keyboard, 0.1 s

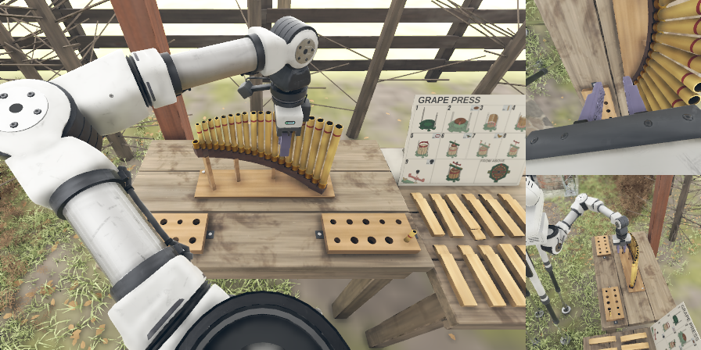R 49 383 427, 0 100 0, -3 0 100, 30. Base. Head 0 49. Camera 630, 0 75 66, 100 0 0

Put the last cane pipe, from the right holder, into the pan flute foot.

> d17 f6 s7 e2
